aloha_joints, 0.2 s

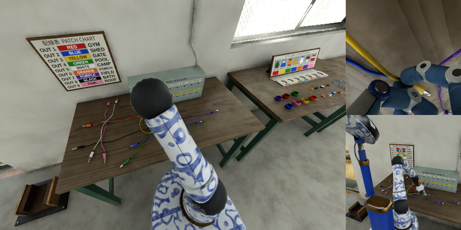R joints -36 34 -34 117 -3 24 69, 514 -24 35, 20 -31 -93, 48 -79 37, 14, tips 0 28 102, 8 1 131, -8 1 131. Torso joints 483. Base. Camera 15 128 705, 63 -19 -75, -29 -96 0
[-0.627, 0.599, -0.599, 2.041, -0.053, 0.420, 1.209, 0.10, 0.000, 0.028, 0.102, 0.008, 0.001, 0.131, -0.008, 0.001, 0.131, 0.483, 0.000, 0.000, 0.000]

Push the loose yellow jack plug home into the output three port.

[-0.602, 0.518, -0.560, 2.022, -0.114, 0.444, 1.068, 0.00, 0.000, 0.028, 0.102, -0.003, -0.001, 0.123, 0.003, 0.000, 0.124, 0.483, 0.000, 0.000, 0.000]
